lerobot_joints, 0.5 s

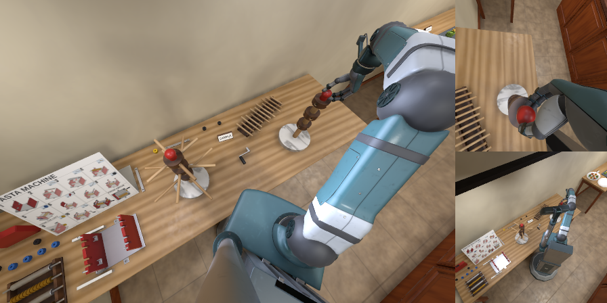R joints -1 37 71 72 83, 652 41 1234, -8 60 -80, 11 -79 -60, 32, tips 13 22 124, 24 68 125, 6 70 125. Torso joints 807. Base. Camera -6 200 1737, 38 19 -90, 45 -89 0
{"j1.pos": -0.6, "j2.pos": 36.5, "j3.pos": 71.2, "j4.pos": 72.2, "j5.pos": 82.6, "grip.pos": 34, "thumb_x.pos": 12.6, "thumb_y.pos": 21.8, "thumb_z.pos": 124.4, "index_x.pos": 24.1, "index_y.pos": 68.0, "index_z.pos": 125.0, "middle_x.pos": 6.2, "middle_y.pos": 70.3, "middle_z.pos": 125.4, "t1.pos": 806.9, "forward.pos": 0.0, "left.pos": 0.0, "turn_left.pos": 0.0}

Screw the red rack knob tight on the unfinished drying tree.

{"j1.pos": -0.8, "j2.pos": 36.0, "j3.pos": 72.4, "j4.pos": 71.5, "j5.pos": 87.7, "grip.pos": 36, "thumb_x.pos": 12.3, "thumb_y.pos": 19.2, "thumb_z.pos": 124.3, "index_x.pos": 24.1, "index_y.pos": 70.1, "index_z.pos": 124.8, "middle_x.pos": 6.4, "middle_y.pos": 72.5, "middle_z.pos": 125.2, "t1.pos": 806.7, "forward.pos": 0.0, "left.pos": 0.0, "turn_left.pos": 0.0}
